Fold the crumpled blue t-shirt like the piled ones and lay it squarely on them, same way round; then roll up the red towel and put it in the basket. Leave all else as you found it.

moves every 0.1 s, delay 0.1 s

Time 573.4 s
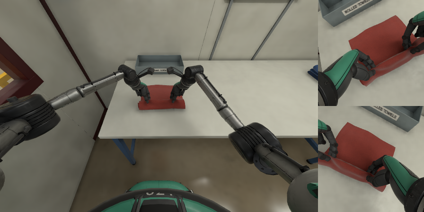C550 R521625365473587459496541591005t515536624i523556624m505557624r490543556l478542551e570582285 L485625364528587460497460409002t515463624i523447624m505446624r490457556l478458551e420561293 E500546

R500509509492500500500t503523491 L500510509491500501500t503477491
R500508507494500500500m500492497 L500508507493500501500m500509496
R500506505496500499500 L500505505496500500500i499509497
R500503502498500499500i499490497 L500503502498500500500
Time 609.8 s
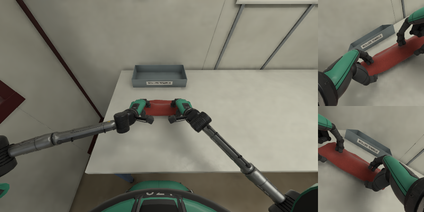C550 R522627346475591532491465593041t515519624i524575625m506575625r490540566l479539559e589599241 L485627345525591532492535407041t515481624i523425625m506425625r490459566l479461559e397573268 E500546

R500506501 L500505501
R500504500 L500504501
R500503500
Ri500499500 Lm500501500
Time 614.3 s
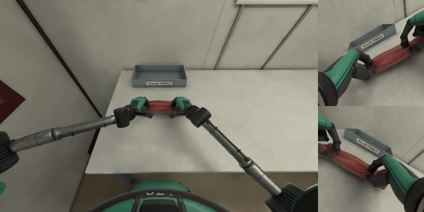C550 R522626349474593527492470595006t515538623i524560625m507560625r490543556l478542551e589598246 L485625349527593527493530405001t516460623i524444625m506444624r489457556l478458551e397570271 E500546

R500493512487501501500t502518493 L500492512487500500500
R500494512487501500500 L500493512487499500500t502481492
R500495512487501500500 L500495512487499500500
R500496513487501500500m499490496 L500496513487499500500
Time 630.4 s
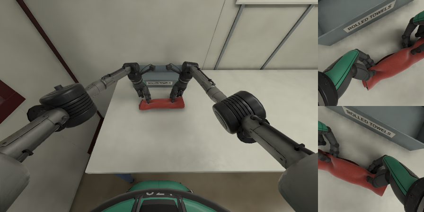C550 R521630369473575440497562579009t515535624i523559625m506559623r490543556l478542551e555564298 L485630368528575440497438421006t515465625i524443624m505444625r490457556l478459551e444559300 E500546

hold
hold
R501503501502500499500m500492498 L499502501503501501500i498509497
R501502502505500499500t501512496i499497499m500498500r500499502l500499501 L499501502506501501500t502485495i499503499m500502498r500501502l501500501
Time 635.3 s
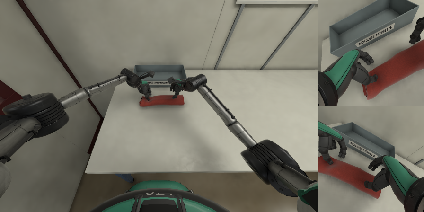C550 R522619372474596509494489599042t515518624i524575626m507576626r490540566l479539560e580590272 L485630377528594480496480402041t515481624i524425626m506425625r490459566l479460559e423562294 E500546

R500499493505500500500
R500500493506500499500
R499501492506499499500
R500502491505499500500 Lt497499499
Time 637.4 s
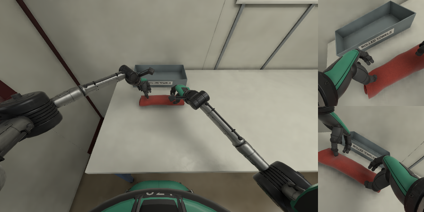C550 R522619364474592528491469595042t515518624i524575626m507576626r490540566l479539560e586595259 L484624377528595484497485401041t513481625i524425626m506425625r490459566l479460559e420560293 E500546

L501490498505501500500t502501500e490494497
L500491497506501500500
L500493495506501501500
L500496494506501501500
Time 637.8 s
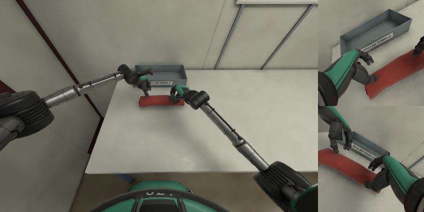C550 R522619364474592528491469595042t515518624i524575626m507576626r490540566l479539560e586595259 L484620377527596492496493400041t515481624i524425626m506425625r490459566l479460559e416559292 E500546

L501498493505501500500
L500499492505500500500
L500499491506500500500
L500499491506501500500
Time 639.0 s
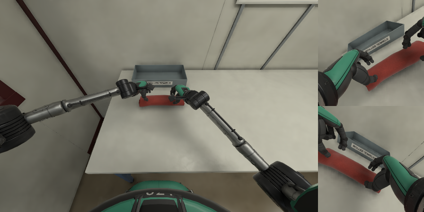C550 R522619364474592528491469595042t515518624i524575626m507576626r490540566l479539560e586595259 L485618367524596516494518402042t515482624i524425626m506425625r490459566l479460559e405562283 E500546

L500501491506501500500
L500502491505501500500e494503493
L500501491505500500500e495502494
L500501493505500500500
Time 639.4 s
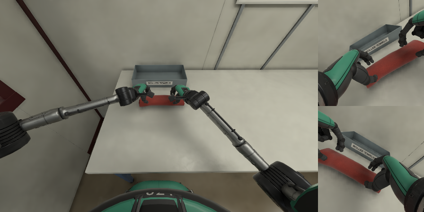C550 R522619364474592528491469595042t515518624i524575626m507576626r490540566l479539560e586595259 L485619364525594524492527404042t515482624i524425626m506425625r490459566l479460559e402565280 E500546

L501501494
L500501496502501500500
hold
hold
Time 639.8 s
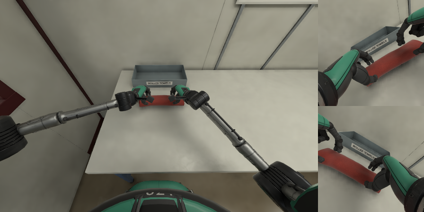C550 R522620364474592528491469595042t515518624i524575626m507576626r490540566l479539560e586595259 L485619362525593528492531405042t515482624i524425626m506425625r490459566l479460559e401566278 E500546

hold
R500502500t500499500i500501500m500501500 L500502500t500501500i500499500m500499500
R500504501499501499500 L500504501
R500507501 L501507501499499500500
R500508502 L501508501
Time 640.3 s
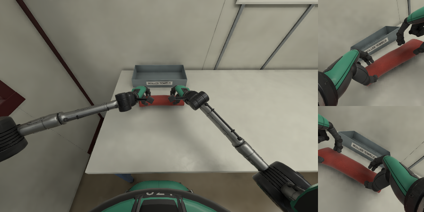C550 R522621364475593528491469595043t515518624i524576626m507576626r490540566l479539560e585595259 L485620362525593528492531405043t514482624i524424626m506424625r490459566l479460559e401566278 E500546

R500510502499500500500 L500510501499500500500
R499511502499500500500 L500511501
R499512502 L500512501499500500500
R500511501 L500512501
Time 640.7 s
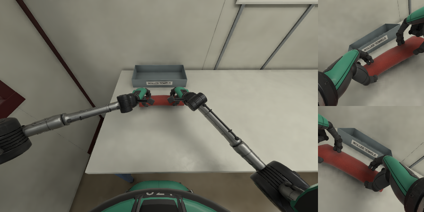C550 R521625365475593527492471595044t515518624i524576626m507577626r490540566l479539560e584596259 L485625362525593527492530405043t514482624i524424626m506424625r490459566l479460559e403568278 E500546

R500510501 L500510501
R500509501 L500509501
R501508501 L500507500
R500505500 L500506500
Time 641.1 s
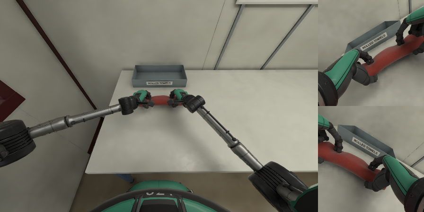C550 R521629366475593527492471595044t515518624i524576626m507577625r490540566l479539560e583597259 L485629363525593527492529405044t514482624i524424626m506423625r490459566l479460559e404570278 E500546

R500504500m499500500
hold
hold
Rm500499500 Li499502499
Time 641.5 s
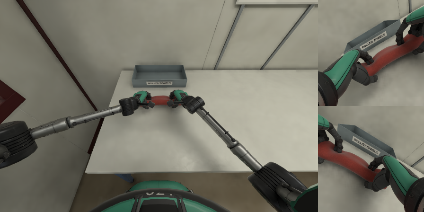C550 R521630366475593527492470595044t515517624i524576626m506577625r490540566l479539560e583597259 L485630363525593527492530405044t514482624i524423626m506423625r490459566l479460559e405571278 E500546

Rt500503500i500497500m500497500 Lt501497500i500504499m500503500
R501503502t500508500i500491500m500492500 L500503501501500500500t501491500i500509500m500508500
R502504503501500500500t500512500i500488500m500489500 L499504502502501500500t500488500i500511500m500512500
R502504503502500500500t500501500i500499500m500498501 L499504503503501500500t500494500i500508500m500508500
R501504502503500500500t501509498i499494498m499495499r500500499l500500498 L499504502503500500500t501492498i499505499m500505499
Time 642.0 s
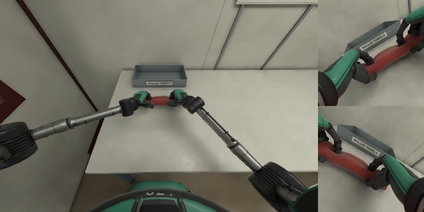C550 R521630367475592529491468594029t515525624i524569626m507571625r490540566l479539560e583597259 L485630364525592529492532406030t515475625i524430626m507429626r490459566l479460559e405572277 E500546

R501505502503500500500t501518495i498489497m499491497r500500497 L500504502503500500500t502482495i498509498m499510497r500500497l500500498
R501504503503500500500t502524493i498486497m499488496l501500497 L500503503503500500500t502476493i498512497m499513496
R502504503503501500500r500500497 L499503503503500500500m499512496r500500497l501500497
R502505503503501500500r500500497l501501497 L499504503503499500500i499510497m499511496r500500497
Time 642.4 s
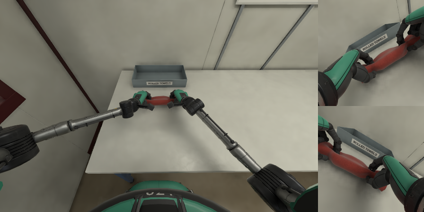C550 R521630368474590534491463592015t517536622i523565625m506567624r490540563l479539557e582598258 L485630365526590534491537408018t515467623i523433625m506433625r490459563l479460557e405573276 E500546

R502505502503500500500i499490497m500491497r500500497 L499504503503499500500t502483494i499510497l501499498e501503499
R502504502t500513496i499489497r500500497l500500498 L498503503502499500500r500500497l500500498
Rm499490498r500501497l500500498 L498503503501500500500m500510497l500500498
R502504502500501500500t500513495m499490497l500500498 Lr500499497l500500498
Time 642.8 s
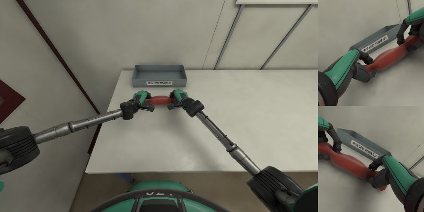C550 R521630369474589538491459591014t518537622i524565625m507566624r490540560l479540554e581598257 L485630366526589538492541409016t516466623i524434625m506434625r490460560l479460554e405574276 E500546

Rt499513496i498489497r500501497l500501498 Li499510497l500499498
Rt499512496m500491497l500501498 Lr500499498l500499498
Rt499510497i499490498m500492498r500501498 Li499510498r500499498
R502505502t499509498i499491498l500501499 Lt501485495l500499499
Rt499511497i499490497r499502499 Lt501484495r500499499
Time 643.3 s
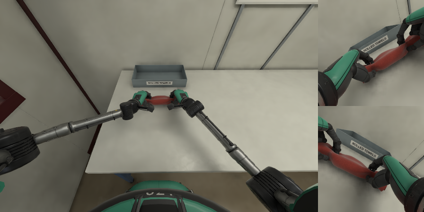C550 R521630369474588539492458590014t518535623i524564626m507565625r490542556l478541551e581599256 L485630366526589538492542410016t516466623i524435625m507434625r490458556l478459551e405574276 E500546

Rt499516494i498488496m499490496 Lt501483494i498510497m499511496r500499499
Rt499517494m499489496 L499504503t501482494i498511497
R501505503i498488496
hold
L498503503m499511496
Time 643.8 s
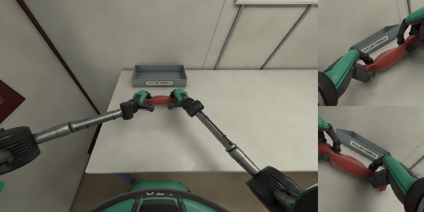C550 R521630369474588539492458590013t518536623i524564626m506564625r489543556l478542551e581599257 L485630367526589538492542410016t515466623i524435625m506435625r490457556l478458551e405574276 E500546

R502505502
L499504503t502482493
hold
hold
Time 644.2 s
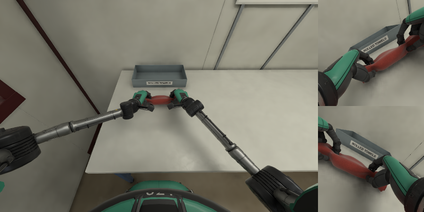C550 R521630370474588539492458590013t518536623i524564626m506564625r489543556l478542551e581598257 L485630367526589538492542410015t515466623i524435625m506435625r490457556l478458551e406574276 E500546

hold
R502502502 L498500502
R502498503 L498496502
R501493503i498487496 L499490503500499500500m500511496
R501487503e506495506 L499485504
R501482503t500517494 L499481504
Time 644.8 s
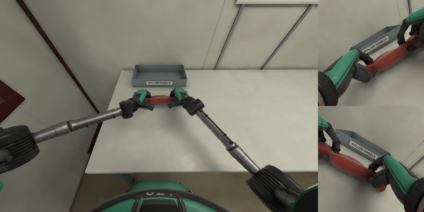C550 R521628370474589538492459591013t518536623i524564626m506564625r489543556l478542551e581598257 L485628367526589538492542409015t515466623i524436625m506435625r490457556l478458551e405573276 E500546

R501479503 L500479503t502481493m499511496
R500478503m500490496 L499478503
R500478504501500500500 L499478504
R500479506 L499479506i498511497e498488506
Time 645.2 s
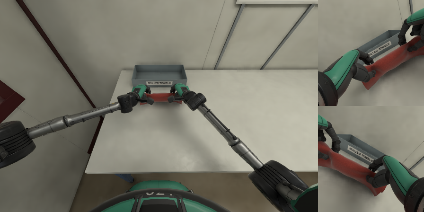C550 R521620371474589538492459591012t518536623i524564626m506563625r489543556l478542551e583596260 L485620368526589539492542409015t515466623i524436625m506436625r490457556l478458551e403570277 E500546

R500480507i498487496m499490496 L500480507501499500500e498488506
R500481507 L499480507m500511496e499490506
R500480508 L499480507
R499479508501500500500t500518493 L499480509
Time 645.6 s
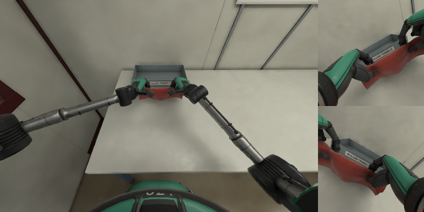C550 R521612374474589538492458591012t518536623i523563626m506563625r489543556l478542551e583594264 L485611371525588540493543410015t515466623i523436625m506436625r490457556l478458551e402565280 E500546

R499480508 L499480509
R499481509 L499480509t502480493
R500482510 L499481510501500500500
R499483511501500500500 L499483512
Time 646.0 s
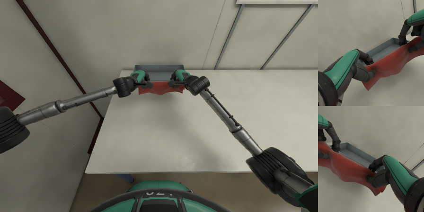C550 R521603378474588539492458590012t518536623i523563626m506563625r489543556l478542551e583591269 L484603375525588540493542410015t515466623i523436625m506436625r490457556l478458551e403562282 E500546

R499486512 L499486513m499511496
R499487514m500489495 L499487514
R499489516501499500500 L499489515i499511496
R499491517 L498491518501500499500m500512495
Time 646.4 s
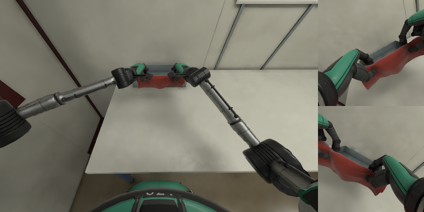C550 R520597383474588539492457590012t518536623i523563626m506563625r489543556l478542551e581588274 L484596381525588540493543410015t515466623i523436625m506436625r490457556l478458551e404559285 E500546

R499493518501500501500 L498493519
R499494519 L498493520e508492509
R500494520i499486496 L498493520501500500500
R499495520501500501500 L499495520501501500500
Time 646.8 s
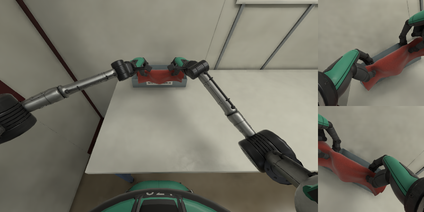C550 R520594391473588540492457590012t518536623i523563626m507563625r489543556l478542551e578585280 L483593389526588541493544410014t515466624i524437625m506436625r490457556l478458551e407556288 E500546

R499496520 L498496520501501499500
R499497520t500519493 L498496520
R499497520501500500500 L498498520
R500498520 L499499521501500499500
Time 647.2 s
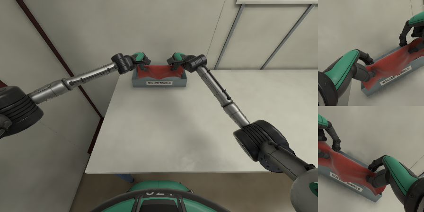C550 R519592400473587540492456590012t518535623i525563626m507563625r489543556l478542551e573580285 L482591398527587541492544411014t515466624i524437625m506436625r490457556l478458551e412554292 E500546

R500499520501499501500 L499499521
R499500520 L499500520
R499500520 L498500520501500500500
R499501521502500500500 L498500521
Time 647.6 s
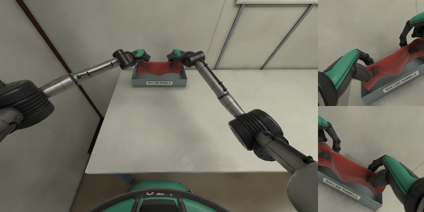C550 R519592409471587541492456589012t518536623i525563626m507563625r489543556l478542551e569574291 L482591407528587541493545411014t515466624i524437625m506436625r490457556l478458551e419553295 E500546

R499501521 L499501521e522492509
R499501518501500501500 L499501519501500499500e522492508
R500500515 L499500516e520494507
R500500512 L499500512e517496505
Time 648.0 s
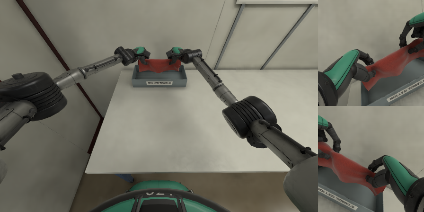C550 R518593418471586541492454589012t518536623i525563626m507563625r489543556l478542551e562566296 L482592416529586542493546411014t515466624i524437625m506436625r490457556l478458551e428550299 E500546

R499500508 L499500508e513497503
R500498504 L499498505
R500499501
hold
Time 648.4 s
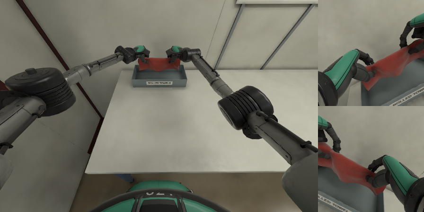C550 R518593422471586542492454589012t518536623i525563626m507563625r489543556l478542551e558561299 L481592420529586542493546412014t515466624i524437625m506436625r490457556l478458551e434548301 E500546

L499500499501499500500
hold
L500500500500500500500
hold
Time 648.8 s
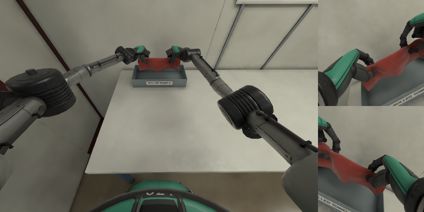C550 R518593422471586542492454589012t518536623i525563626m507563625r489543556l478542551e558561299 L481592420529586543493547412014t515466624i524437625m506437625r490457556l478458551e433549301 E500546

hold
hold
L499499500
hold
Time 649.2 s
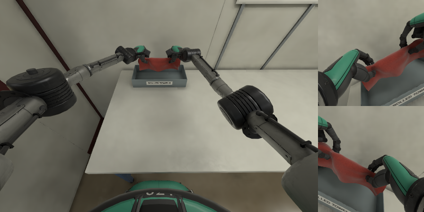C550 R518593422471586542492454589012t518536623i525563626m507563625r489543556l478542551e558561299 L481592420529586543493546412014t515466624i524437625m506437625r490457556l478458551e434548301 E500546

R500499499
hold
hold
hold
R500498500 L500499499
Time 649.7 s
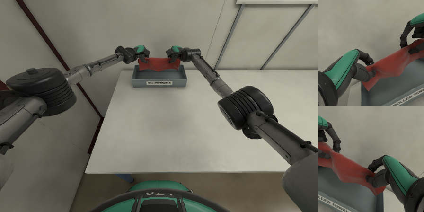C550 R518593422471586542492454589012t518536623i525563626m507563625r489543556l478542551e558561299 L481592420529586543493546412014t515466624i524437625m506437625r490457556l478458551e434548301 E500546

L500498499
R500498500e505507501 Le495503501
Re508513501 Le492506502
Re508516502 L500500500e491509502
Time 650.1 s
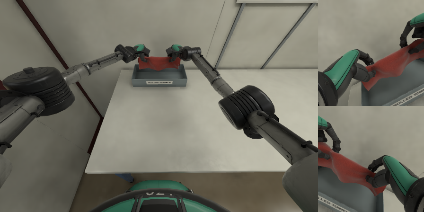C550 R518591421471586542492454588012t518536623i525563626m507563625r489543556l478542551e559560299 L481590420529586543493546412014t515466624i524437625m506437625r490457556l478458551e433547301 E500546

R500497500501500500500e507516502 Le490508502
Re508518502 Le489509503
R500498499e508520504 L500498499e488511503
R500497500e507521505 Le487513504
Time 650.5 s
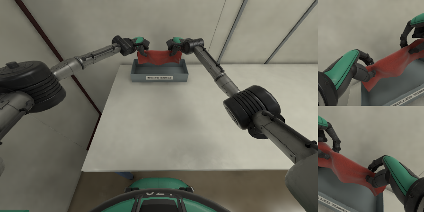C552 R518584419471586542492454588012t518536623i525563626m507563625r489543556l478542551e562561297 L481584417529586543493546412014t515466624i524437625m506437625r490457556l478458551e429544299 E500546

Re507522506 Le488513504
Re507522506 Le488513504
Re507522507 L500497500e489514504
Re507522507 L500497499e489515505
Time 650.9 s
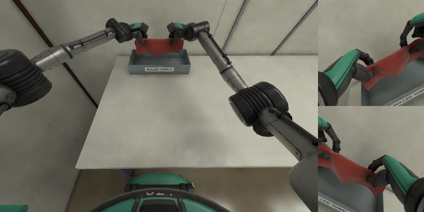C554 R518574415471586542492454588012t518536623i525563626m507563625r489543556l478542551e565560295 L481573413529586543493546412014t515466624i524437625m506437625r490457556l478458551e424540297 E500546

Re506522508 Le490515505
Re505521508 Le491515505
Re505520509 Le492514505
R501499499e504520509 Le492514506
